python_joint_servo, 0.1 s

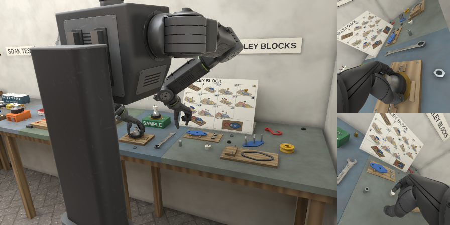R joints 85 1 -127 104 45 -81 139, 424 22 139, 0 0 -100, 95 -31 0, 25, tips 12 14 104, 13 65 105, 5 37 62, -8 34 55, -18 32 50. L joints 64 64 -122 92 -22 -3 96, 421 314 33, -1 -2 -100, -81 58 0, 53, tips 12 -12 105, 18 -77 106, 3 -79 105, -10 -76 103, -23 -77 91. Torso joints 922. Base. Camera -450 -509 543, 78 54 -32, 55 -83 -5
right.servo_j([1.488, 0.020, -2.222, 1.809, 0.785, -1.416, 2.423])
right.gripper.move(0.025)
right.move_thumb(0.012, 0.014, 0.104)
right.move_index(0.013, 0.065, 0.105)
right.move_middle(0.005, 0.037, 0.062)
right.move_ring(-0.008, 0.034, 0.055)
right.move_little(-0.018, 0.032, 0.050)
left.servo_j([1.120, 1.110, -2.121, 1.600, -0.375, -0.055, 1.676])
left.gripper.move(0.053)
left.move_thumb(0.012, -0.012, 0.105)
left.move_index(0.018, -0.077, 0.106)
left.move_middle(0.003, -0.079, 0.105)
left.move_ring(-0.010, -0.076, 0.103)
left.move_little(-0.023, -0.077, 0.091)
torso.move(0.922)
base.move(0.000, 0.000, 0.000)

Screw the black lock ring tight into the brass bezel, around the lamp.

right.servo_j([1.489, 0.022, -2.223, 1.810, 0.784, -1.416, 2.423])
right.move_thumb(0.012, 0.014, 0.105)
right.move_ring(-0.008, 0.033, 0.055)
right.move_little(-0.018, 0.032, 0.049)
left.servo_j([1.055, 1.045, -1.962, 1.351, -0.547, 0.522, 1.336])
left.gripper.move(0.038)
left.move_thumb(0.015, -0.032, 0.100)
left.move_index(0.017, -0.063, 0.105)
left.move_middle(0.003, -0.070, 0.105)
left.move_ring(-0.010, -0.074, 0.102)
left.move_little(-0.023, -0.072, 0.092)
